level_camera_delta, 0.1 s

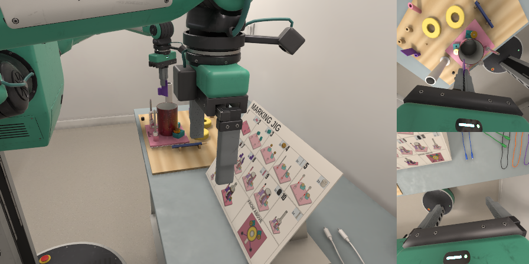R 18 194 341, 0 100 0, 27 0 -96, 110. L -134 347 1151, 1 100 1, -62 1 -79, 2. Base. Camera 579, 1 44 90, 100 -2 0

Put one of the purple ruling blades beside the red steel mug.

R500500500500500500500 L479496492500511500498 B500500500
